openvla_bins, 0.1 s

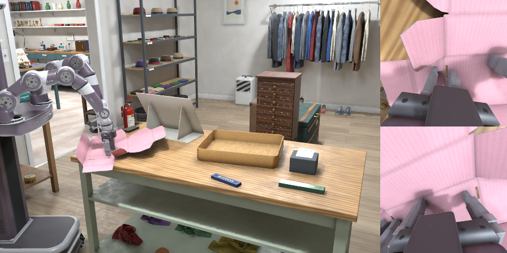R -449 135 2033, 10 95 29, -2 30 -96, 94. L -493 86 2187, 17 95 27, -6 29 -96, 30. Base. Camera 1514, -2 -96 -30

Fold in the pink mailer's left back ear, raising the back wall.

128 128 128 128 128 128 255 128 117 125 126 126 128 189 128 128 128
